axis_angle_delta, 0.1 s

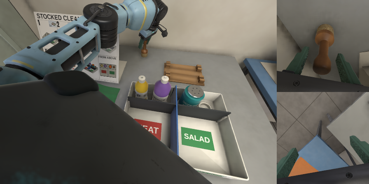R 407 -433 1086, 0 0 -100, 0 100 0, 110. L 688 435 900, 0 34 -94, -100 0 0, 58. Base. Head 40 54. Camera 177 47 1278, 44 38 -81, 65 -76 0

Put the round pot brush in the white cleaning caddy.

right position: 0.0 0.0 0.0
left position: 0.0 0.0 0.0; gripper: 1.8
base: 0.0 0.0 0.0
